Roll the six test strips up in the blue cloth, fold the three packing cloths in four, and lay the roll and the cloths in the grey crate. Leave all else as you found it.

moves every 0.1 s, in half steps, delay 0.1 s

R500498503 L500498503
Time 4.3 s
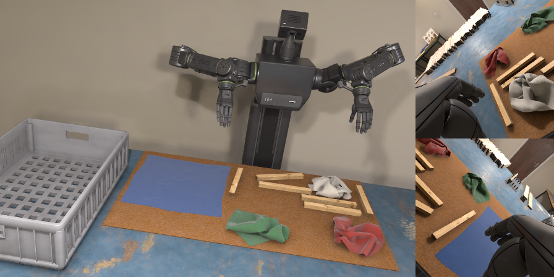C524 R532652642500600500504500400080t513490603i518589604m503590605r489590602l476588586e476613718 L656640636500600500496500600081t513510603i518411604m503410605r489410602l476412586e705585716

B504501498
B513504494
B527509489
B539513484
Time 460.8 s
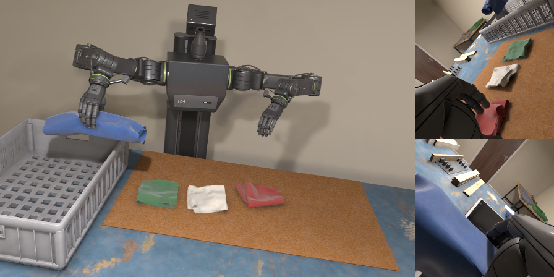C524 R425632558499599489492489401058t516498605i517569606m503568606r490568602l477564591e390607651 L568654627491599486550517585040t513487604i518434605m503435605r489434602l477432592e624627715

B498493504
B498491504
B498490504
B498490504
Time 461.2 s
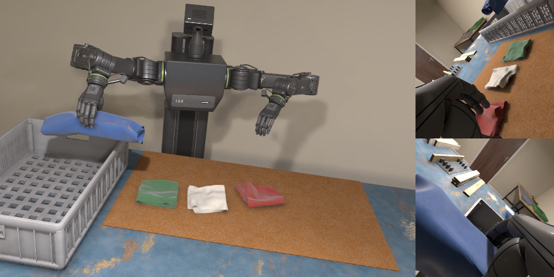C524 R424632558499599489493489401058t516498605i517569606m503568606r490568602l477564591e388607650 L566654628491598485549517585040t513487604i518434605m503435605r489434602l477432592e621627716

B498490505
B498489505
B497489505
B497489505
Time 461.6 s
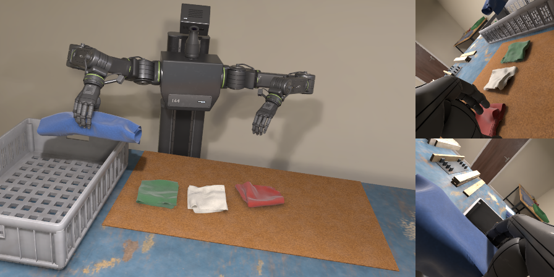C524 R421633557499599489495489401058t516498605i517569606m503568606r490568602l477564591e384607649 L563654629491599485548517586040t513487604i518434605m503435605r489434602l477432592e617627718

B498490504
B498491504
B498492504
B498493504
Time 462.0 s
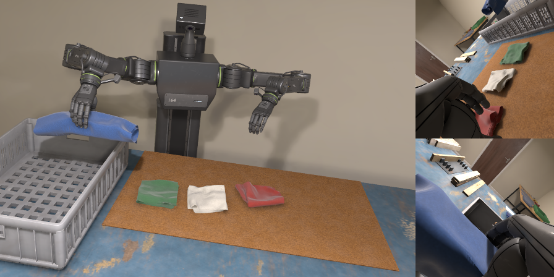C524 R419633556499599489496489401058t516498605i517569606m503568606r490568602l477564591e381607648 L559654630491599485547517587040t513487604i518434605m503435605r489434602l477432592e613627720

B499494503
B499495502
B499496501
hold
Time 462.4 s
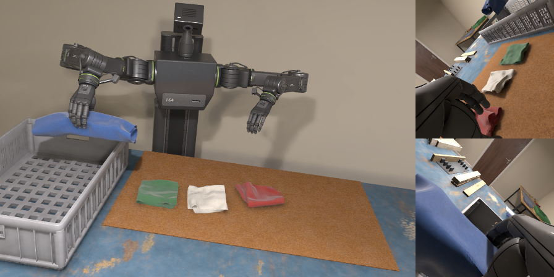C524 R418633556499599489497489401058t516498605i517569606m503568606r490568602l477564591e379607647 L558654631491599485546517587040t513487604i518434605m503435605r489434602l477432592e610627721

hold
B500499501
B500497502
B499495502
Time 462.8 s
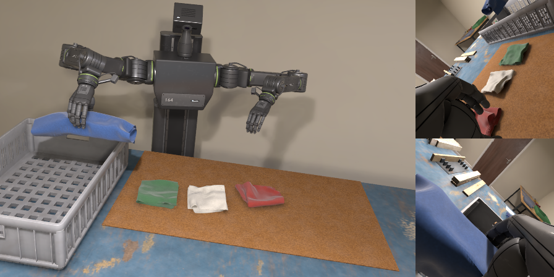C524 R418633556499599489497489401058t516498605i517569606m503568606r490568602l477564591e379607647 L557654631491599485546517587040t513487604i518434605m503435605r489434602l477432592e609627721

B498494502
B498493503
B498492504
B498492504
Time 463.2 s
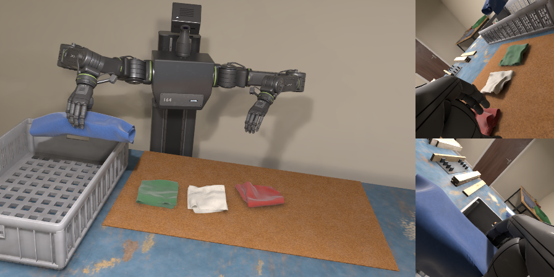C524 R416633555499599489498489401058t516498605i517569606m503568606r490568602l477564591e377607646 L555654632492599485546517587040t513487604i518434605m503435605r489434602l477432592e607627723

B498491504
B498490504
B498489505
B498489505
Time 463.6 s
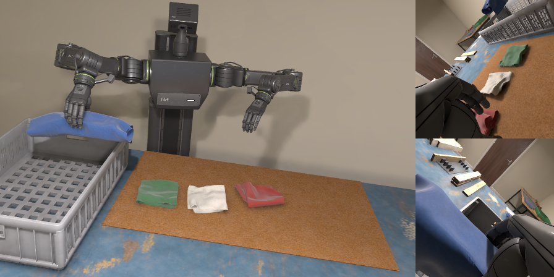C524 R415632555500599489499489401058t516498605i517569606m503568606r490568602l477564591e374607645 L553654633492599485545517588040t513487604i518434605m503435605r489434602l477432592e603627724

B498489505
B497490504
B497490504
B498491504
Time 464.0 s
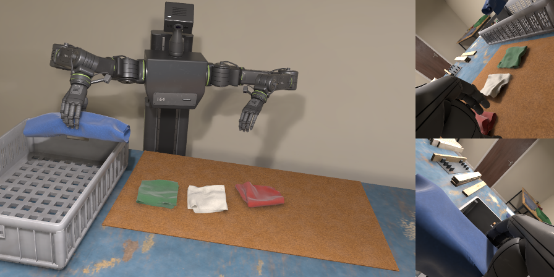C524 R412633554500599489500489401058t516498605i517569606m503568606r490568602l477564591e371607644 L550654634492599485543517588040t513487604i518434605m503435605r489434602l477432592e599627726

Rl500498500 B499492504
B499493504
B498494503
B499495502
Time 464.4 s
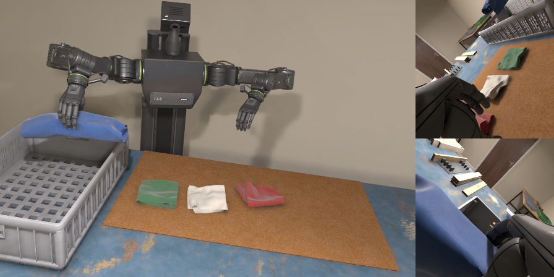C524 R411633553500599489501489401057t516499605i517569606m503568606r490568602l477564591e368607642 L547654635492599485542517589040t513487604i518434605m503435605r489434602l477432592e595627727

B499497501
hold
B499498501
B499496502
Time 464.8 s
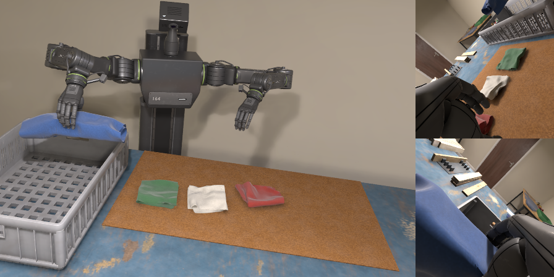C524 R410633553500599489502489401057t516499605i517569606m503568606r490568602l477564591e367607642 L546654635492599485542517589040t513487604i518434605m503435605r489434602l477432592e594627728

B499494503
B499493503
B498493503
B499494502
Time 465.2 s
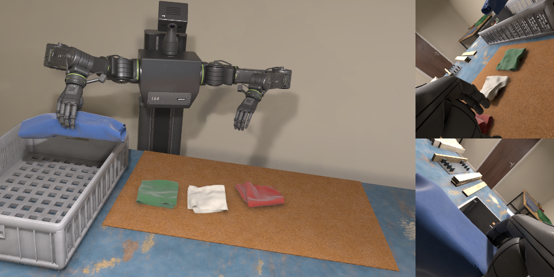C524 R409632552500599489502489401057t516499605i517569606m503568606r490568602l477564591e366607641 L545654636492599485541517589040t513487604i518434605m503435605r489434602l477432592e592627728

hold
hold
hold
hold
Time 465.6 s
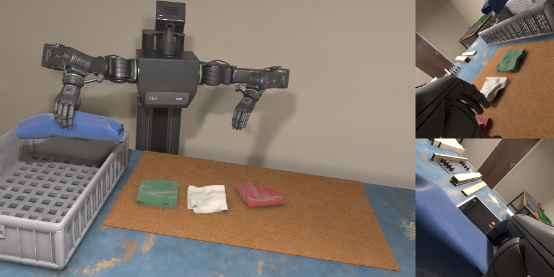C524 R408633552500599489503489401057t516499605i517569606m503568606r490568602l477564591e364607641 L543654636492599485541517590040t513487604i518434605m503435605r489434602l477432592e590627729

hold
hold
hold
hold
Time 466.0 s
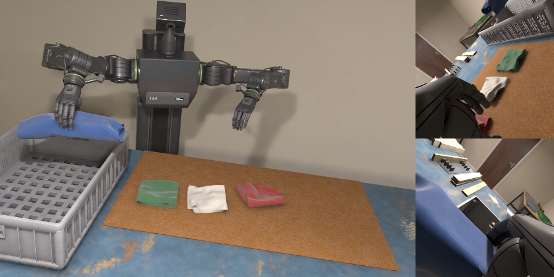C524 R408632552500599489503489401057t516499605i517569606m503568606r490568602l477563591e364607641 L543654636492599485541517590040t513487604i518434605m503435605r489434602l477432592e590627729

hold
hold
hold
hold
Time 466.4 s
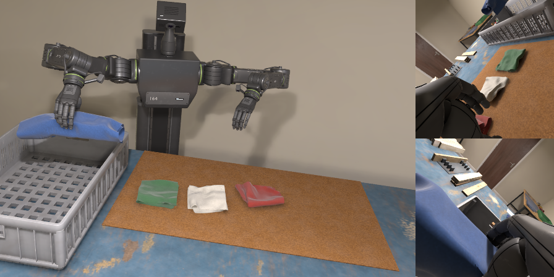C524 R408633552500599489503489401057t516499605i517569606m503568606r490568602l477563591e364607641 L543654636492599485541517590040t513487604i518434605m503435605r489434602l477432592e590627729

hold
hold
hold
hold
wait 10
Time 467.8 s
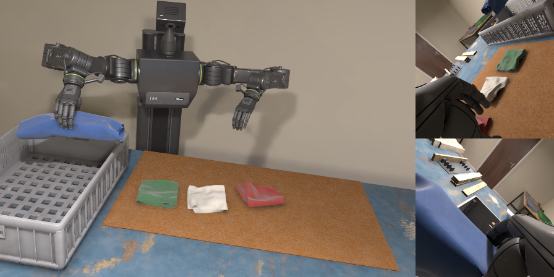C524 R408633552500599489503489401057t516499605i517569606m503568606r490568602l477563591e364607641 L543654636492599485541517590040t513487604i518434605m503435605r489434602l477432592e590627729

hold
hold
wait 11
R491498496
R479498488497500500500
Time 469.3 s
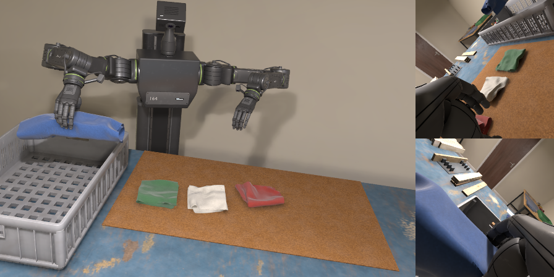C524 R408633552500599489503489401057t516499605i517569606m503568606r490568602l477563591e364607641 L543654636492599485541517590040t513487604i518434605m503435605r489434602l477432592e590627729

R467498477
R456498469496502499500
R451500465496502499500
R448502463494502501500
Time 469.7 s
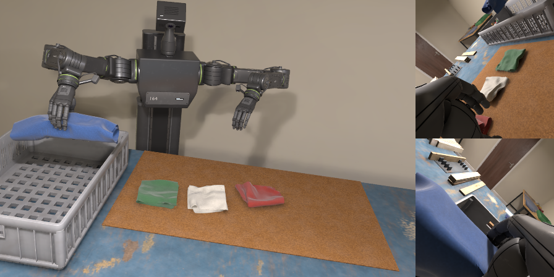C524 R404633548500599489503489401057t516499605i517569606m503568606r490568602l477563591e364607640 L543654636492599485541517590040t513487604i518434605m503435605r489434602l477432592e590627729

R449500461494502501500
R451502463494502501500
R452504461493502500500
R454510460
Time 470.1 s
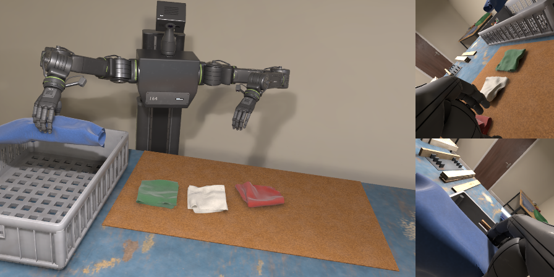C524 R395633541500599487502487401057t516499605i517569606m503568606r490568602l477563591e366609639 L543654636492599485541517590040t513487604i518434605m503435605r489434602l477432592e590627729

R461518458493502500500
R468526458493500500500
R476534458492500501500
R484538460492500501500
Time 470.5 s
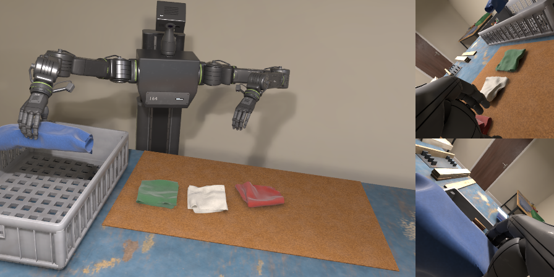C524 R388637534500599484501484401057t516499605i517569606m503568606r490568602l477563591e369612636 L543654636492599485541517590040t513487604i518434605m503435605r489434602l477432592e590627729

R491544461490502500500e527520475
R495548465e529518479
R495550469493500500500
R497552473493500500500r500495499
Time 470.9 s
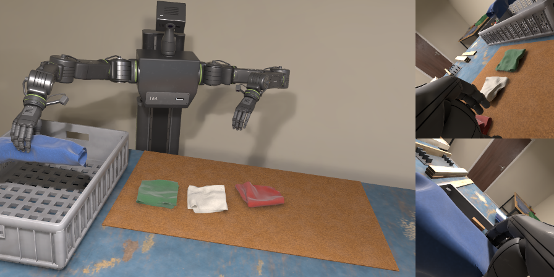C524 R386645526500598480501480402057t516499605i517569606m503568606r490568602l477563591e373615632 L543654636492599485541517590040t513487604i518434605m503435605r489434602l477432592e590627729

R497556476
R498558482494500501500
R500558486494500501500
R498556489
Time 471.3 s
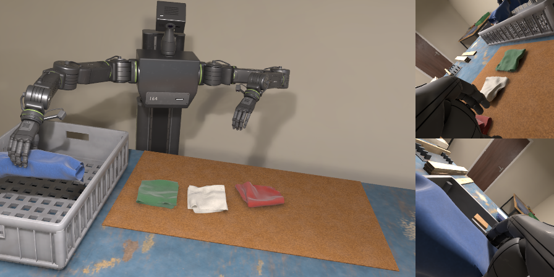C524 R385655521501597478501478403057t516499605i517569606m503568606r490568602l477563591e377620629 L543654636492599485541517590040t513487604i518434605m503435605r489434602l477432592e590627729

R499550492
R499544494
R501532496
R501522498
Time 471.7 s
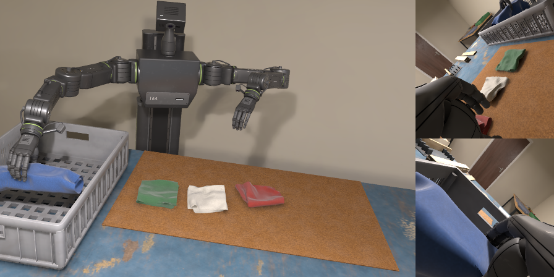C524 R385664519500597476501476403057t516499605i517569606m503568606r490568602l477563591e379625627 L543654636492599485541517590040t513487604i518434605m503435605r489434602l477432592e590627729

R500510500
R500502503497500500500
hold
hold
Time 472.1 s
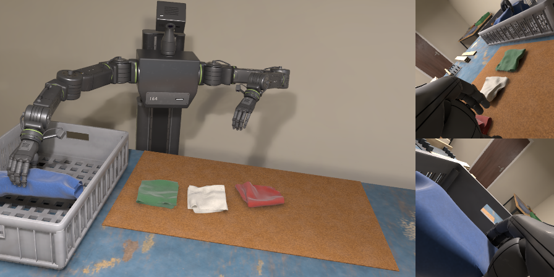C524 R385668518500597476501476403057t516499605i517569606m503568606r490568602l477563591e381627626 L543654636492599485541517590040t513487604i518434605m503435605r489434602l477432592e590627729

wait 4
R502496504
hold
hold
hold
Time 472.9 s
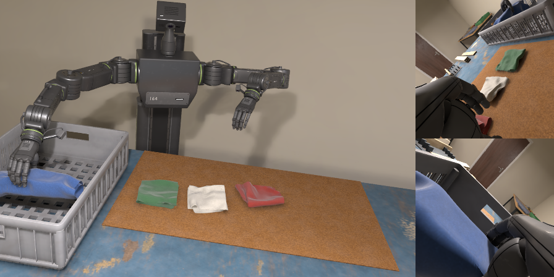C524 R385668519500597476501476403057t516499605i517569606m503568606r490568602l477563591e380627627 L543654636492599485541517590040t513487604i518434605m503435605r489434602l477432592e590627729

hold
hold
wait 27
R500504500
R500512497
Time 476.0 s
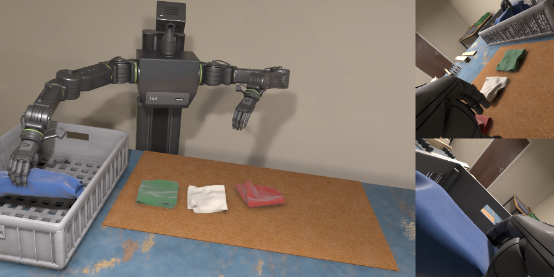C524 R385668519500597476501476403057t516499605i517569606m503568606r490568602l477563591e380627627 L543654636492599485541517590040t513487604i518434605m503435605r489434602l477432592e590627729

R501518496
R499520494
R499522494
R501524496
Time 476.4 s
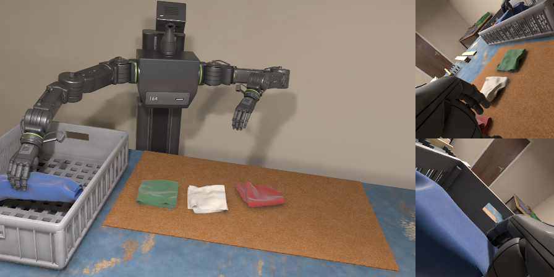C524 R385671517500597476501476403057t516499605i517569606m503568606r490568602l477563591e383629625 L543654636492599485541517590040t513487604i518434605m503435605r489434602l477432592e590627729

R500524500500502500500
R500524503
R500522507502500501500
R501522513503500500500
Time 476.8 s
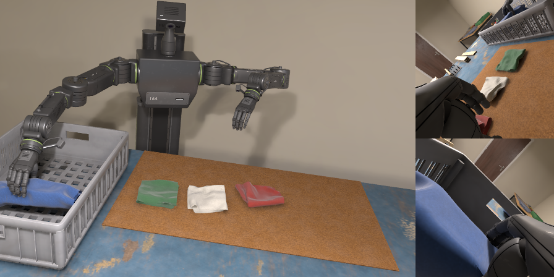C524 R385676516500597476501476403057t516499605i517569606m503568606r490568602l477563591e387633624 L543654636492599485541517590040t513487604i518434605m503435605r489434602l477432592e590627729

R501520516504500501500
R502520518504500501500
R502520518504500501500
R502520518504500501500
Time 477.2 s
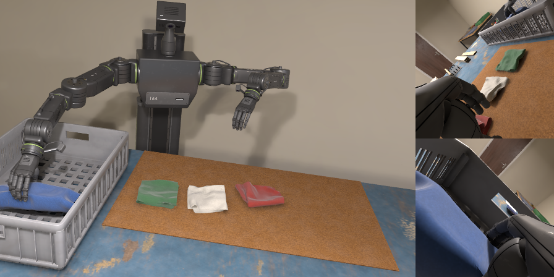C524 R385680518500598479501479402057t516499605i517569606m503568606r490568602l477563591e385634625 L543654636492599485541517590040t513487604i518434605m503435605r489434602l477432592e590627729

R502518518506500499500
R501518520506500499500
R501518520507500500500r500496500
R502518521507500500500
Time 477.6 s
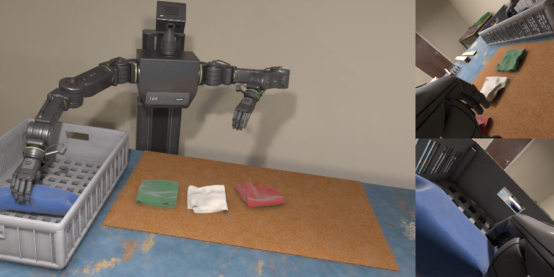C524 R385684521500598483501483402057t516499605i517569606m503568606r490568602l477563591e383635626 L543654636492599485541517590040t513487604i518434605m503435605r489434602l477432592e590627729

R502516518507500500500
R501514516506500499500
R499508512
hold
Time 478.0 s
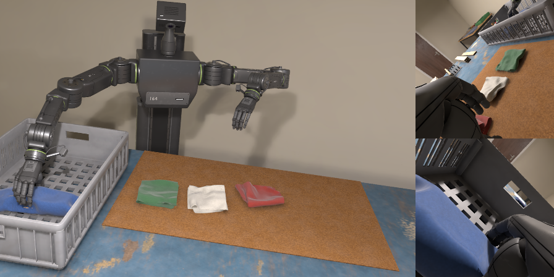C524 R385687524500599487501487401057t515499605i517569606m503568606r489568602l477563591e381635626 L543654636492599485541517590040t513487604i518434605m503435605r489434602l477432592e590627729

hold
hold
hold
hold
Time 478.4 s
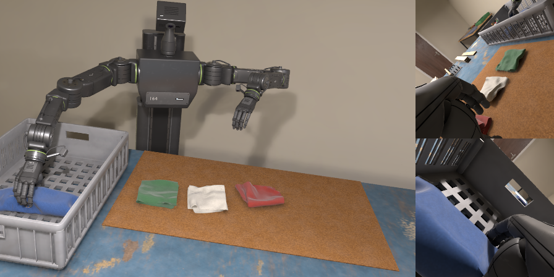C524 R385688524500599488501488401057t515499605i517569606m503568606r489568602l477563591e381635627 L543654636492599485541517590040t513487604i518434605m503435605r489434602l477432592e590627729

hold
hold
hold
hold
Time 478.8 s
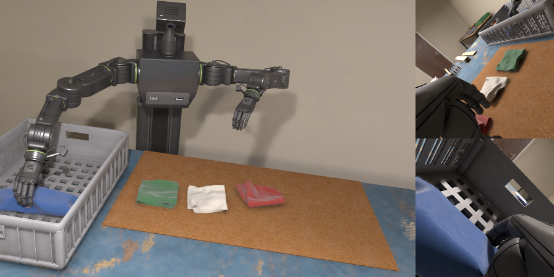C524 R385688524500599488501488401057t515499605i517569606m503568606r489568602l477563591e381635627 L543654636492599485541517590040t513487604i518434605m503435605r489434602l477432592e590627729

R500500503
R502502504500500500500
R502504504
hold
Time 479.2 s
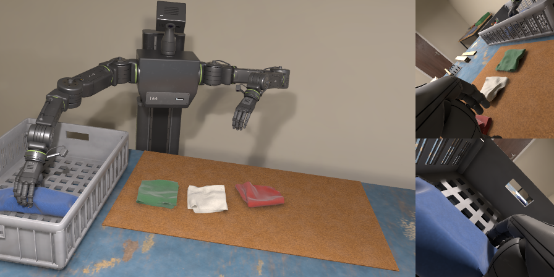C524 R385688524500599488501488401057t515499605i517569606m503568606r489569602l477563591e381635626 L543654636492599485541517590040t513487604i518434605m503435605r489434602l477432592e590627729

R499506504503500500500
hold
hold
hold
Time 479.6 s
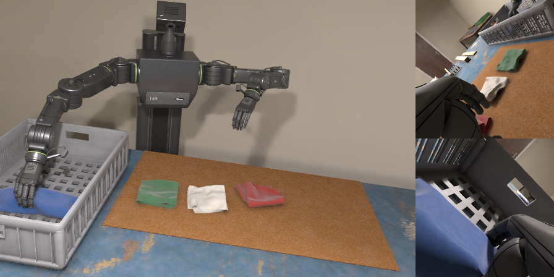C524 R386689524500599489501489401057t515499605i517569606m504568606r489569602l477564591e382636626 L544654636492599485541517590040t513487604i518434605m503435605r489434602l477432592e590627729

R499500504
hold
hold
hold
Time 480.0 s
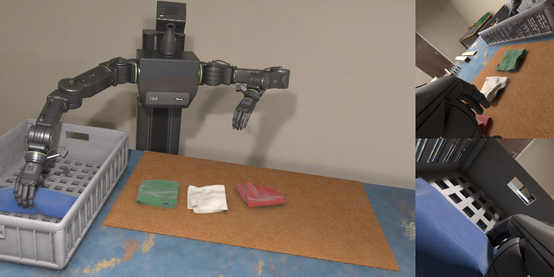C524 R386689525500599489501489401057t515499605i517569606m504568605r489569602l477564591e382636626 L543654636492599485541517590040t513487604i518434605m503435605r489434602l477432592e590627729

R499502504t499536497
R499504504t499527499i500489498m500496498r500501500l500504500
Rt498505501i500511498m500514498r500515499l499520496
Rt498481494i500526494m500532493r501528494l496532487
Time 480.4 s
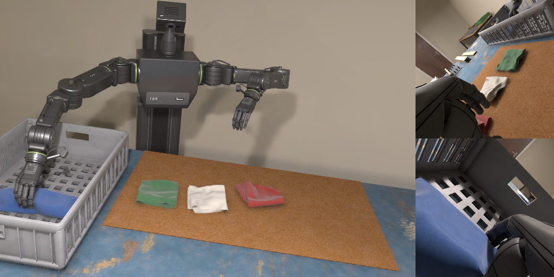C524 R386690525500599489501489401057t515500605i517571605m503570605r489570602l476568591e382636626 L543654636492599485541517590040t513487604i518434605m503435605r489434602l477432592e590627729

Rt503474490i500529491m500529493r501529491l498529485
Rt500474488i500524490r500520492l501516488
R501494506t497488493i500512494m500510495r500511495l502507494
R501492508t497496497e493488503
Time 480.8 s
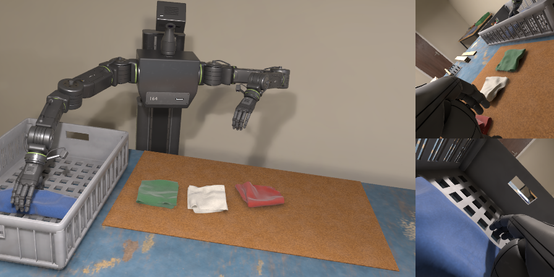C524 R385690525500599489501489401080t515476596i517602596m503600598r490601594l475599577e382636626 L543654636492599485541517590040t513487604i518434605m503435605r489434602l477432592e590627729

hold
hold
Ri500499500
hold
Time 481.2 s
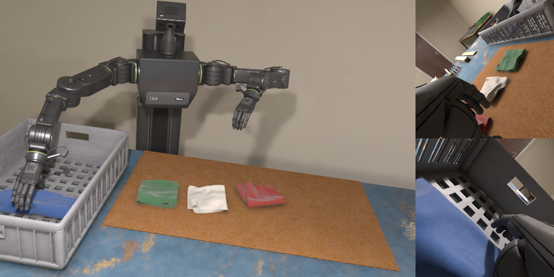C524 R386689525500599489501489401080t513474594i517604595m503605596r490605593l476601575e380635627 L543654636492599485541517590040t513487604i518434605m503435605r489434602l477432592e590627729

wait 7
R499488504
R499474504
R499454504
R500438503
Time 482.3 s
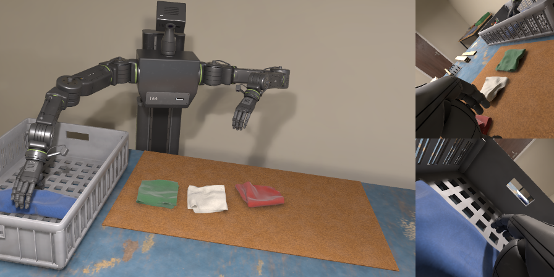C524 R386687525500599489501489401080t513474594i517604595m503605596r490605593l476601575e380634627 L543654636492599485541517590040t513487604i518434605m503435605r489434602l477432592e590627729

R499428504
R502424504
R504424508
R507424510
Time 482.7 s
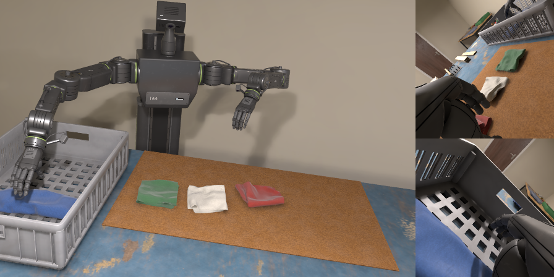C524 R386675526500599489501489401080t513474594i517604595m503605596r490605593l476601575e378629628 L543654636492599485541517590040t513487604i518434605m503435605r489434602l477432592e590627729

R510426517
R515426520e487458508
R521430525
R524430529500498500500
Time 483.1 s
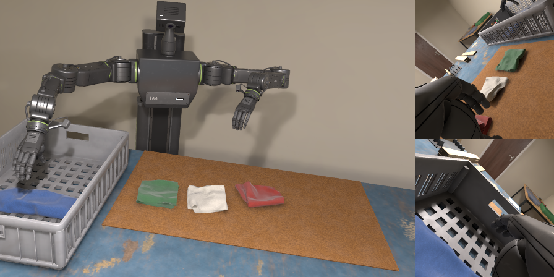C524 R388663528500599489501489401080t513474594i517604595m503605596r490605593l476601575e375623630 L543654636492599485541517590040t513487604i518434605m503435605r489434602l477432592e590627729

R527434531
R527434531
R527440531
R525444530
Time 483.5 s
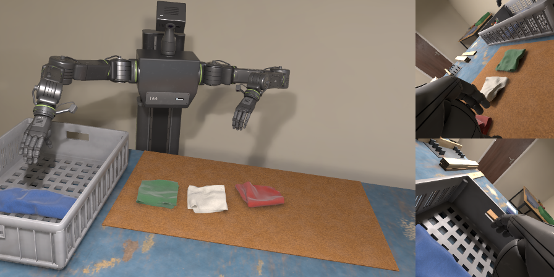C524 R392652533500599489502489401080t513474594i517604595m503605596r490605593l476601575e371616633 L543654636492599485541517590040t513487604i518434605m503435605r489434602l477432592e590627729

R520450527
R517458522501498498500
R513468516
R510478514
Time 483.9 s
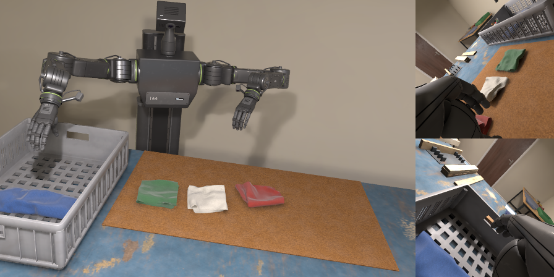C524 R396643537500599489502489401080t513474594i517604595m503605596r490605593l476601575e369613635 L543654636492599485541517590040t513487604i518434605m503435605r489434602l477432592e590627729

R506486509
hold
hold
hold
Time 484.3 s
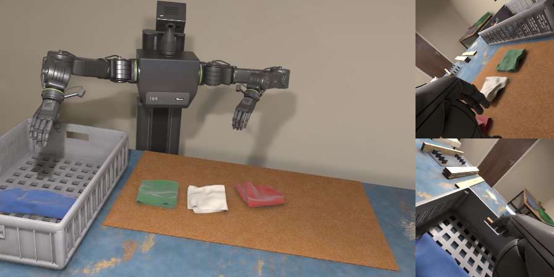C524 R397641538501599490502490401080t513474594i517604595m503605596r490605593l476601575e369612635 L543654636492599485541517590040t513487604i518434605m503435605r489434602l477432592e590627729

hold
hold
hold
R499500502
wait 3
R510498507t500503502i500498502m500497502r500497502l501498502
R524498515t500507505i500493506m500492506r500492506l501493506
R543498526t500512507i500489508m500488508r500488508l501490509e500488503
R560498533502498501500i500486508m500488508r500488507l500490508
